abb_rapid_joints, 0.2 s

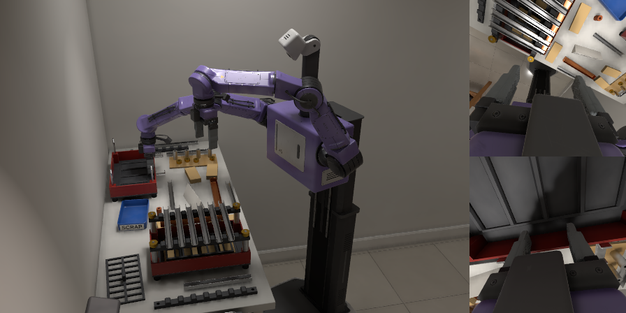R joints 116 -3 -48 79 71 -69 -19, 537 -494 944, 2 -1 -100, -32 -95 0, 65. L joints 156 -6 34 64 29 -113 71, 496 16 1280, -1 0 -100, 0 -100 0, 94. Torso joints 780. Base. Camera 1119 1344 1975, -43 -78 -46, -87 49 -1
T_ROB_R: MoveAbsJ [116.5,-2.5,-47.6,79.3,71.0,-69.4,-18.6], vmax, fine, tool0;
T_ROB_R: g_MoveTo 64.9;
T_ROB_L: MoveAbsJ [156.0,-6.0,34.3,64.1,28.6,-113.4,70.7], vmax, fine, tool0;
T_ROB_L: g_MoveTo 94.0;
Set_torso [780.0];
Set_base [0.0,0.0,0.0];

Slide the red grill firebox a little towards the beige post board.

T_ROB_R: MoveAbsJ [118.1,-3.7,-47.8,82.9,70.6,-69.5,-20.1], vmax, fine, tool0;
T_ROB_R: g_MoveTo 65.0;
